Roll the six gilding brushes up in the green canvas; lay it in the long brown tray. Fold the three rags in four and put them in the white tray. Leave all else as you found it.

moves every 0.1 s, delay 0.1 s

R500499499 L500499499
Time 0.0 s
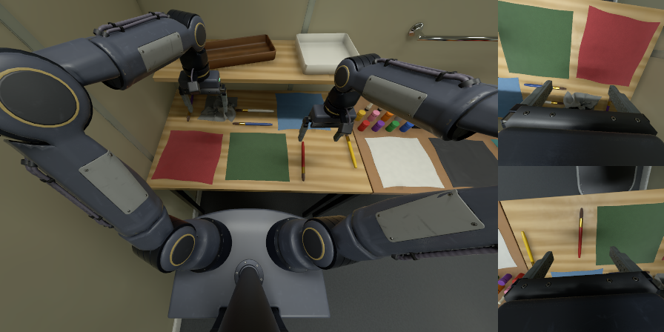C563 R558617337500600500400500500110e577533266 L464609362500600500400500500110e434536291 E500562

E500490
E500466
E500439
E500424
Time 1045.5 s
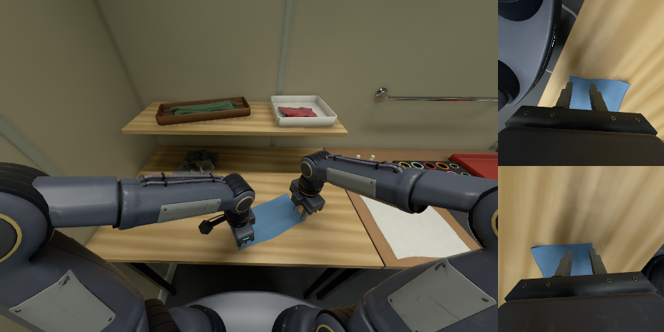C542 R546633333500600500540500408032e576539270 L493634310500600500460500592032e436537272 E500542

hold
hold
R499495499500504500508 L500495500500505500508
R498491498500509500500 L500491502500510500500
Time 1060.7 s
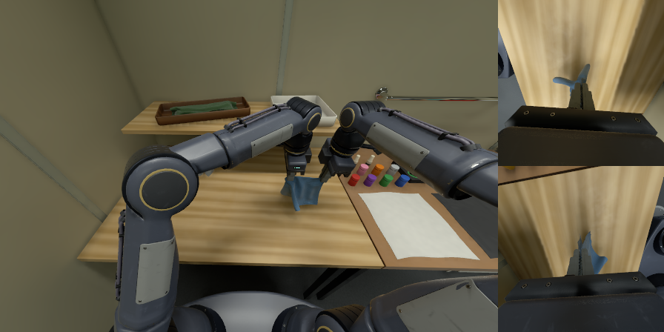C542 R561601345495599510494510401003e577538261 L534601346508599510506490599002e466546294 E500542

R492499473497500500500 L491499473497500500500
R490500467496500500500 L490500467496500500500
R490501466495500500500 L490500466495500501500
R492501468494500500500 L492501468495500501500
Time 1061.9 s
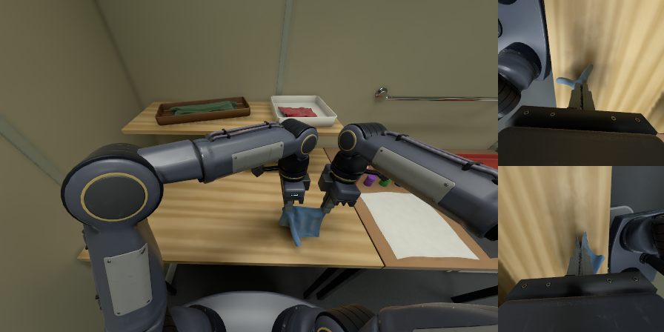C542 R556609320494599489494489401003e579538253 L529609322506599489506510599002e458543290 E500542

R500510516 L499510516
R500509519 L499509519499500500500
R499509522 L499510522
R499511524 L499511525
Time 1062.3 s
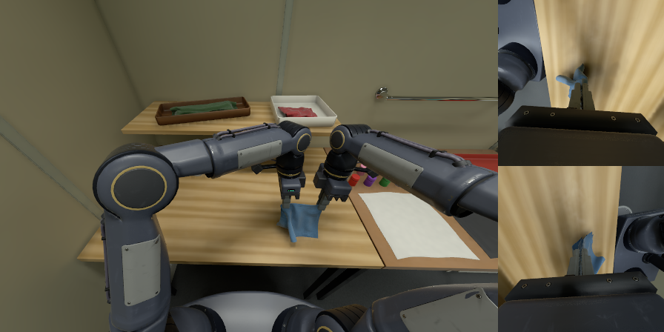C542 R556613328494599486494486401003e577538263 L529613329506599486506514599002e461546295 E500542

R500513525501500500500 L499513525502500500500
R500515524502500500500 L499515523
R499516522503500500500 L499516522503500500500
R499517521503499499500 L500517522503500500500
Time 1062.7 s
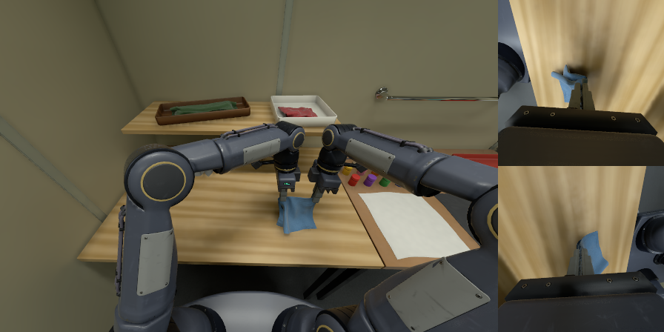C542 R556620339493599488494487401003e575540273 L529619340506599487506512599002e464551301 E500542

R500517519504500499500 L500518519503500500500
R500517518504500500500 L499518518503500499500
R499517516503500500500 L499516516503500499500
R499515514503500500500 L499515514504500500500
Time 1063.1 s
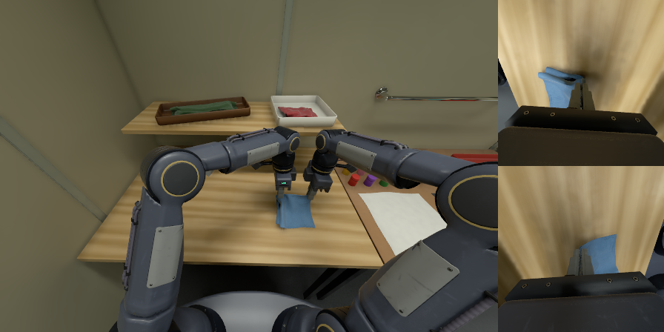C542 R556627347494600492495492400003e574542280 L529627349507599492506508599002e466554305 E500542

R500513512503500500500 L499514512504500500500
R500511510504500500500 L499511510503500500500
R499509508 L499509508503500500500
R499508506503500499500 L499508506503500500500
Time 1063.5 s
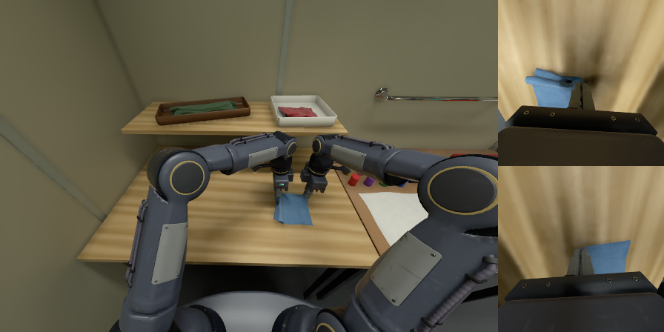C542 R556633352494600497494497400003e574543284 L529633354507600496506504600002e467556307 E500542

R499506504503500499500 L500506504
R499504502 L499504502502500500500
R500502501501500500500 L499502501
hold
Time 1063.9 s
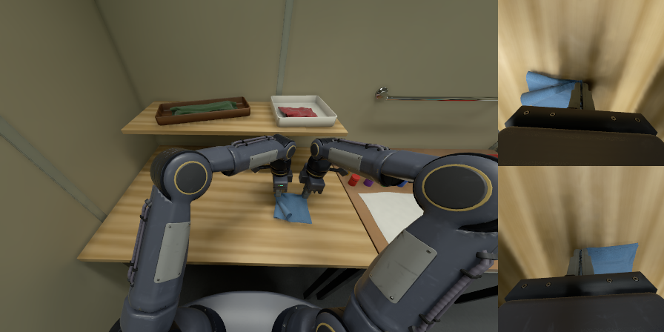C542 R556635354495600500494499400003e574544285 L529635356507600499506501600002e467557307 E500542

L499502501
R499501499500500500500
hold
hold
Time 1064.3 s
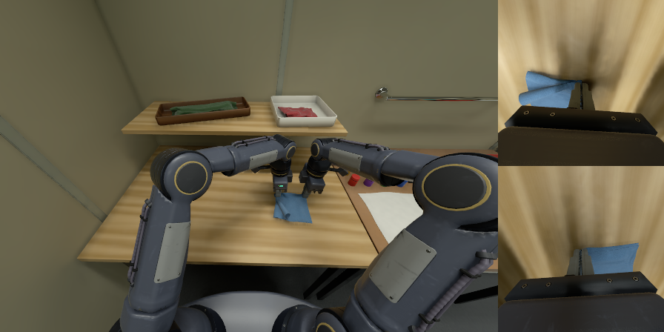C542 R556636355494600500494500400003e574544285 L529635356507600499506500600002e467557307 E500542

hold
hold
L499501499501500499520
L499500499
L499498499500500500500
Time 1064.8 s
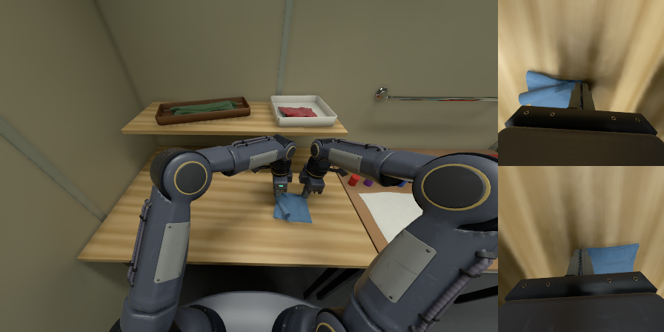C542 R556636354494600500494500400003e574544285 L529635356508600500506499600002e467556307 E500542

L499496500
hold
hold
R499500499
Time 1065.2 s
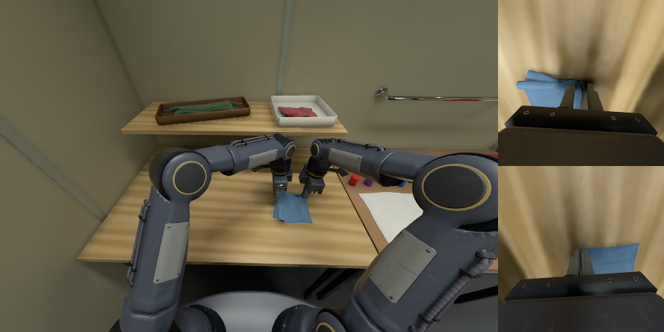C542 R556636354494600500494500400003e574544285 L529634356507600500506500600022e467556307 E500542

hold
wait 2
L499495498501499499500
R499499499500500501500 L498490497502499499500
R499499499500500502500 L498485495503499498500
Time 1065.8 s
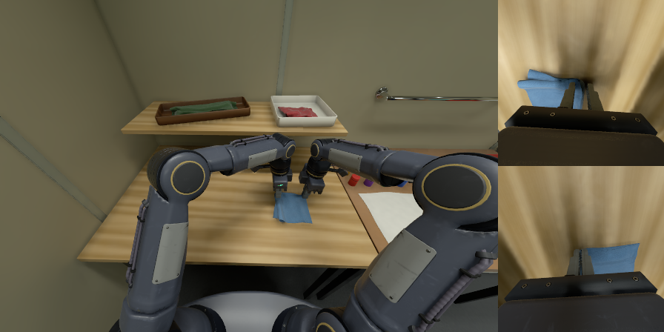C542 R556636354494600500494500400003e574544285 L529633356508600501505499600022e467556306 E500542

R500500499501500502500 L498482492503499498500
R500500499501500502500 L500481487504499496500
R500499499500500502500 L503482482506500495500
R499499499500500503500 L507484475507501494500
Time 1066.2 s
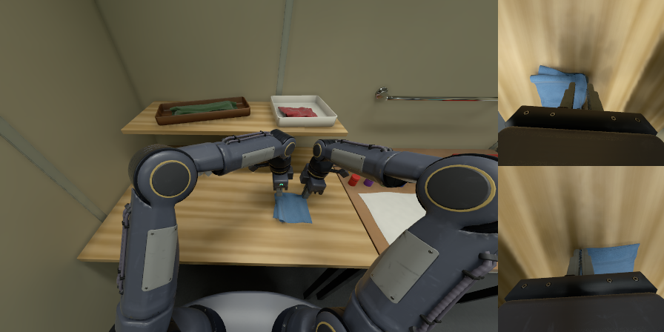C542 R556636354490600500494500400003e575544284 L529625351513599508504492600022e461549299 E500542

R499500499500500503500 L511486471507501494500
R499500499501500503500 L513490471507501494500
L514496474506501495500
R500499500500500502500 L514501479505500496500
